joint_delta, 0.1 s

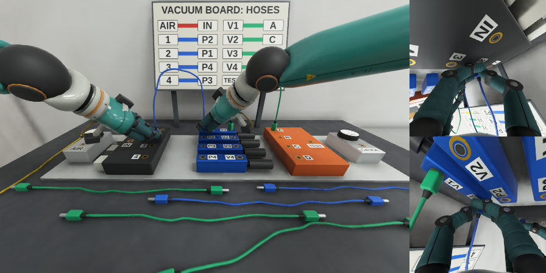R joints 79 41 -82 88 -133 37 118, 607 -8 63, 58 42 -70, -75 61 -25, 0, tips 0 -5 143, 12 -4 141, -12 14 147. L joints 75 64 -86 107 -141 32 121, 559 147 63, 61 -38 -69, 74 60 32, 0, tips 0 9 143, 12 6 141, -12 -11 147. Torso joints 483. Base. Head 0 29. Camera 197 0 247, 88 0 -48, 0 -100 0

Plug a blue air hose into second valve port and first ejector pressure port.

R510506501511506514500500t500528481i500487492m500471486 L514507496511511510498500t500473483i500511493m500528486 T498 B500500500
